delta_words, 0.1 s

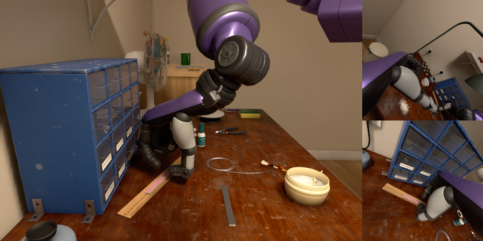R -43 313 570, -8 100 4, -84 -9 53, 12, tips 30 54 196, 30 108 198, 11 76 127, -17 70 114, -37 68 103. L 297 76 46, -62 10 78, 73 -29 62, 168, tips 26 18 216, 37 -182 218, 7 -183 219, -22 -184 213, -49 -181 180. Camera 338, 0 29 96, 100 0 0

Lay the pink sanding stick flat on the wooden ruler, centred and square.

R right 7 up 24 near 4 tipaway 2 ccw 3 tipleft 4 close 2t500502500i500499500m499500503r500501501l500500501 L right 0 tipaway 0
